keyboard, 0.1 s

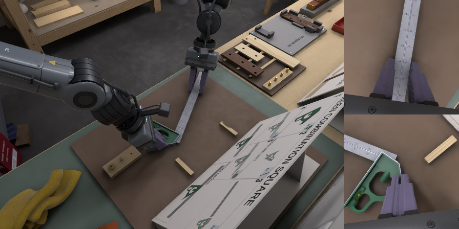R -39 582 367, 46 88 10, 22 0 -98, 2. L 73 594 589, -14 90 -41, -94 0 33, 25. Base. Camera 622, -1 78 63, 100 1 0

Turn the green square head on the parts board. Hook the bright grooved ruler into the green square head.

R> x2 L> d4 s3 e1 x25
